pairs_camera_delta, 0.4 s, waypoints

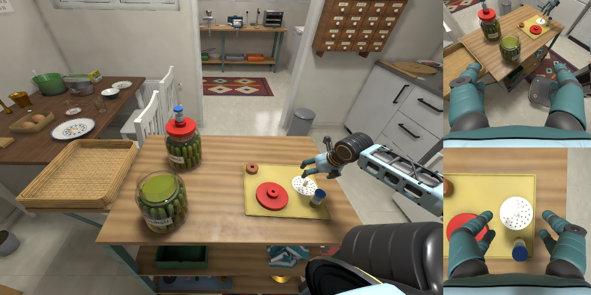R 359 92 701, 1 42 91, 100 3 -2, 77, tips 19 -46 131, 19 47 131, -19 47 131, -19 -47 131. L -412 113 204, 55 9 83, 72 44 -53, 112, tips 19 66 131, 19 -66 131, -19 -66 131, -19 66 131. Base. Head -31 41. Camera 651, 1 -75 -66

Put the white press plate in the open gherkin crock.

R: position x=-1 y=+4 z=+40 rotation rx=+0.1 ry=-0.6 rz=+0.0 grip=-33 thumb thumb_x=+0 thumb_y=+19 thumb_z=+0 index index_x=+0 index_y=-17 index_z=+0 middle middle_x=+0 middle_y=-17 middle_z=+0 ring ring_x=+0 ring_y=+17 ring_z=+0 | L: position x=+0 y=+0 z=+0 rotation rx=+0.1 ry=+0.0 rz=+0.0 | base forward=+0 left=+0 turn_left=+0.0
